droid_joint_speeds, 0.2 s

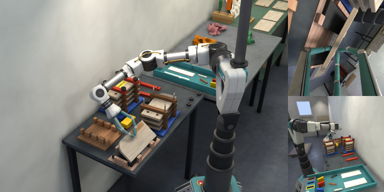R joints 82 18 -102 49 -49 93 67, 526 20 102, -57 38 -73, -54 49 68, 19, tips 0 -21 198, 9 10 197, -8 11 197. Torso joints 362. Base. Camera 631 1566 1437, -9 -82 -57, -99 11 0

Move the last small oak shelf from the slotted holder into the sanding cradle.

[-0.04, -0.02, -0.01, -0.05, -0.01, -0.01, -0.04, 0.80, 0.000, -0.035, 0.007, 0.025, 0.010, 0.006, -0.027, 0.001, 0.006, 0.000, 0.000, 0.000, 0.00]
